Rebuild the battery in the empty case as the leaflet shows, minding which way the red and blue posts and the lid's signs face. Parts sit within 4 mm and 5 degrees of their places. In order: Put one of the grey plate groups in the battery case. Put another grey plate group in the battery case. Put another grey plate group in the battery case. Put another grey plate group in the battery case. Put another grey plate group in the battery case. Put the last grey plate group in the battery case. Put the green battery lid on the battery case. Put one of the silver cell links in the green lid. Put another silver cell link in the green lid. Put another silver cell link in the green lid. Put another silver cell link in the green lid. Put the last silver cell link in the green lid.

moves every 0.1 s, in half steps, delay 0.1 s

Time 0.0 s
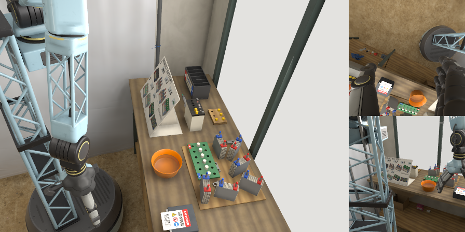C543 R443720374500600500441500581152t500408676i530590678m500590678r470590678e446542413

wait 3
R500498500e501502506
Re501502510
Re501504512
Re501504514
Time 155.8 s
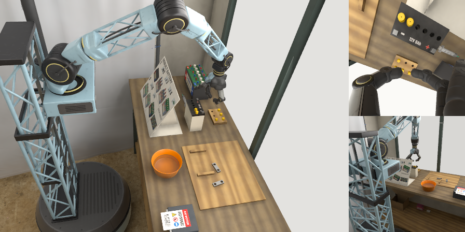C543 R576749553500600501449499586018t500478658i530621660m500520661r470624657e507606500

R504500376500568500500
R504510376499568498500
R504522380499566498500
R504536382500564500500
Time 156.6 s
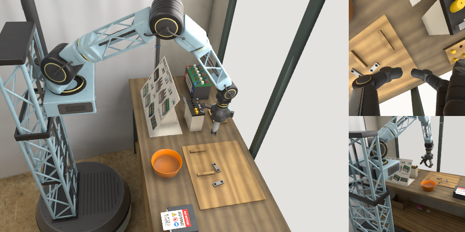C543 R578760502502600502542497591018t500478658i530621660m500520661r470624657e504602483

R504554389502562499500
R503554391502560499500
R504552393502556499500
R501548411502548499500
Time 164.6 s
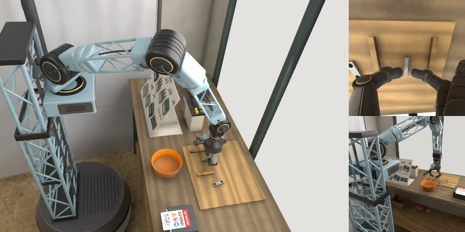C543 R569783476499600505484495599019t500478658i530625657m500520660r470625657e505619454

R500518500
R500512500
R499504498
R500500494
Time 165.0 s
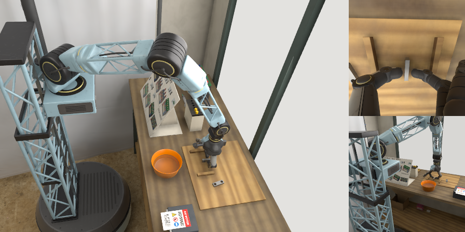C543 R569786476499600505484495599019t500478658i530625657m500520660r470625657e506622454

R502496487
R502494482
R502490482
R502486487
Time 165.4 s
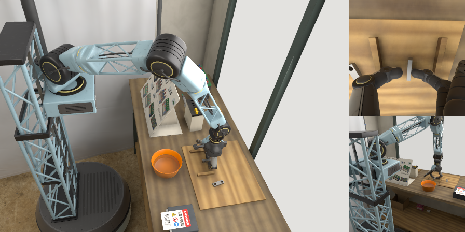C543 R569785473499600505484495599019t500478658i530625657m500520660r470625657e505622452

R501482491
R501480496
R500480500
R499484504
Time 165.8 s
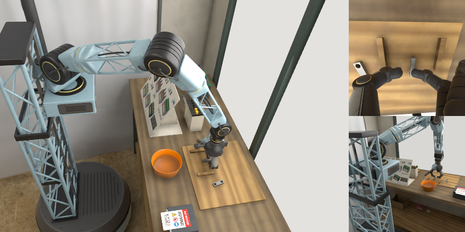C543 R570782471499600505484495599019t500478658i530625657m500520660r470625657e504620451

hold
hold
hold
hold
hold
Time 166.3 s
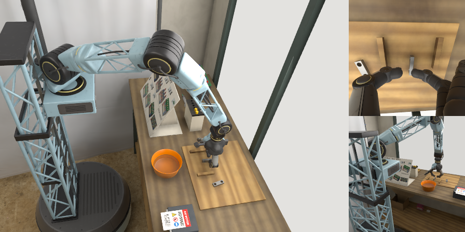C543 R570780472499600505484495599019t500478658i530625657m500520660r470625657e503618451

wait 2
R498500507
R496502514
R498510518
R498516518
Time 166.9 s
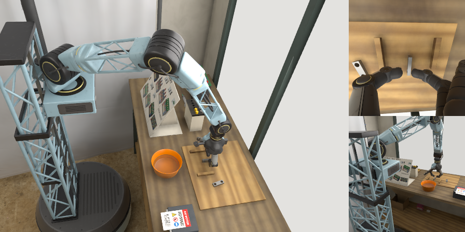C543 R569781474499600505484495599019t500478658i530625657m500520660r470625657e503618452

R498522513
R500524506
R500520500
R500514500
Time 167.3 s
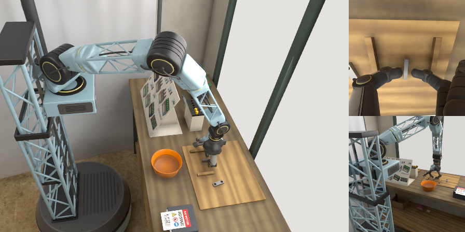C543 R569785476499600505484495599019t500478658i530625657m500520660r470625657e506621454

R499508498
R501502496
R501498489
R501496485
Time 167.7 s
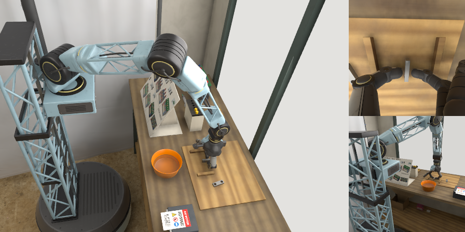C543 R569787475499600505484495599019t500478658i530625657m500520660r470625657e506623454

R503496484
R503494484
R502492487
R502486489
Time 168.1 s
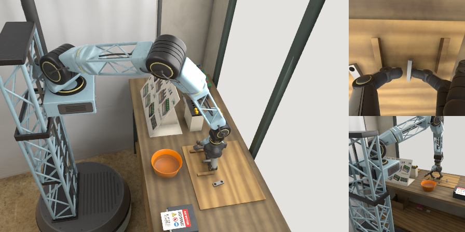C543 R570786472499600505484495599019t500478658i530625657m500520660r470625657e505623452

R502480495
R500476500
R499478504
R499484504
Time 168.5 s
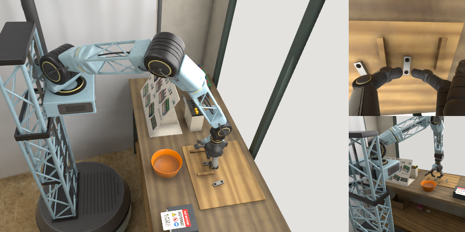C543 R570782471499600505484495599019t500478658i530625657m500520660r470625657e504620451

R499492503
hold
R498500501
hold
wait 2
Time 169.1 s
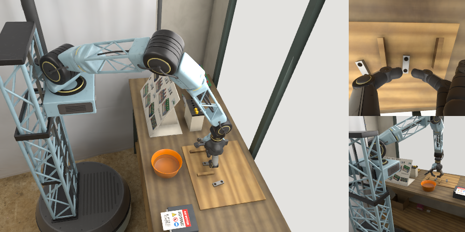C543 R570780472499600505484495599019t500478658i530625657m500520660r470625657e503618451

hold
R500506500
R501516502500502500500
R499524503
R499528503500502500500
R500522500500502500500
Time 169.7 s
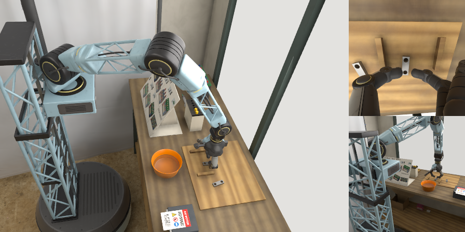C543 R570783472499600505485495599019t500478658i530625657m500520660r470625657e504620451

R500516500
R500508500
hold
hold
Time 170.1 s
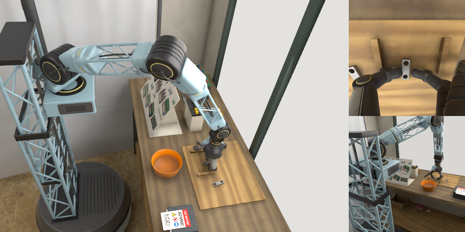C543 R569787472499600505486495599019t500478658i530625657m500520660r470625657e505623452

Rt500504500m500496500
R501500502t500505500m500495500
Rt500505500m500495500
Rt500499500m500499500
R500500500t500500498i500498501m500498498r500498501
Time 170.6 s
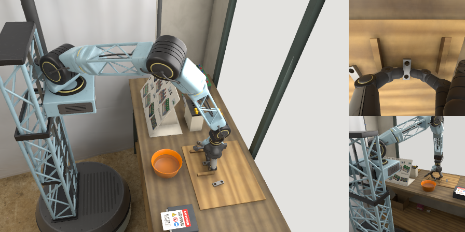C543 R570787472499600505486495599012t500481658i530625657m500516660r470625657e506623452

Rt500502498i500494505m500495497r500494505
Ri500493506r500493506
Rt500503499i500492506r500492506
Ri500492506r500492506
Ri500492506r500492506
